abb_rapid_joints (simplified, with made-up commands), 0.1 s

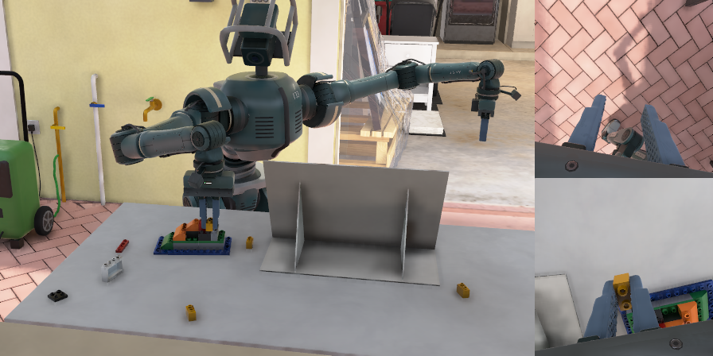R joints 86 71 -70 87 -92 106 54, 451 -459 129, -1 0 -100, -63 -78 1, 15. L joints 125 69 -116 66 -81 100 -149, 450 558 172, 0 -1 -100, 58 -81 1, 40. Torso joints 223. Base. Camera 1673 -1212 737, -75 57 -33, 60 80 1
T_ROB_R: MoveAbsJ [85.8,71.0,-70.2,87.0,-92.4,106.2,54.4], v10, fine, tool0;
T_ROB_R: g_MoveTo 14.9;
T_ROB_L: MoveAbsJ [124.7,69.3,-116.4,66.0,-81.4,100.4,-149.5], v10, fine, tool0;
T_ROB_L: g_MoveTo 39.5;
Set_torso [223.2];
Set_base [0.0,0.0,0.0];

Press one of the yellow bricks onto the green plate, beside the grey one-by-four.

T_ROB_R: g_MoveTo 0.0;
T_ROB_L: MoveAbsJ [124.7,69.4,-116.4,66.1,-81.4,100.5,-149.4], v400, fine, tool0;
Set_base [14.8,19.7,-6.0];
